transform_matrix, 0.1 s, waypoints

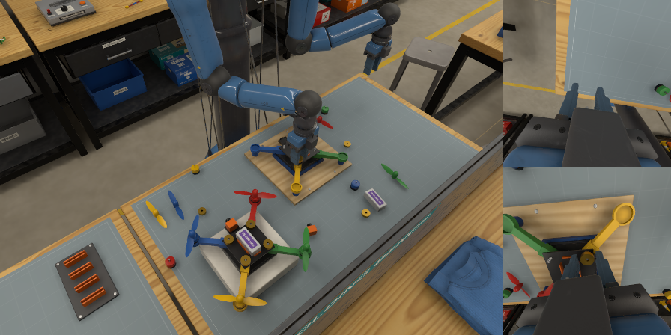R 427 -10 882, 0 0 -100, 27 -96 0, 33. L 191 480 910, 0 0 -100, 18 -98 0, 33. Base. Camera 984 -478 1720, -55 29 -78, 47 88 0
right matrix: 0.962 0.272 -0.001 0.427 0.272 -0.962 0.001 -0.010 -0.001 -0.001 -1.000 0.882; gripper: 0.033
left matrix: 0.984 0.179 -0.001 0.191 0.179 -0.984 -0.001 0.480 -0.001 0.001 -1.000 0.910; gripper: 0.033
base: 0.000 0.000 0.000

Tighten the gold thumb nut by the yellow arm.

right matrix: 0.746 0.666 -0.002 0.427 0.666 -0.746 0.000 -0.010 -0.001 -0.001 -1.000 0.883
left matrix: 0.983 0.181 0.000 0.191 0.181 -0.983 0.000 0.480 0.000 0.000 -1.000 0.910
